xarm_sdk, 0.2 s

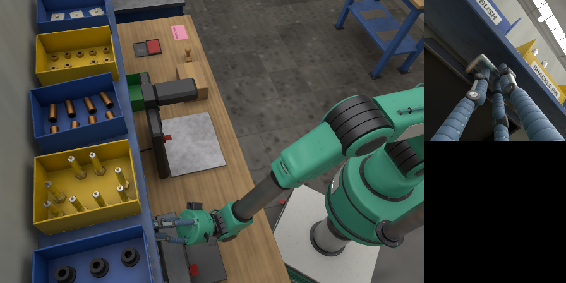R 610 652 409, 52 58 63, -44 -44 78, 21. Camera 366 821 1234, 23 -50 -84, -87 -49 5
arm.set_servo_cartesian([609.8, 652.5, 409.3, 51.1, 1.6, 136.8])
arm.set_gripper_position(136)

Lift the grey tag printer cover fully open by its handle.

arm.set_servo_cartesian([621.1, 663.9, 417.9, 46.9, 1.8, 136.7])
arm.set_gripper_position(95)
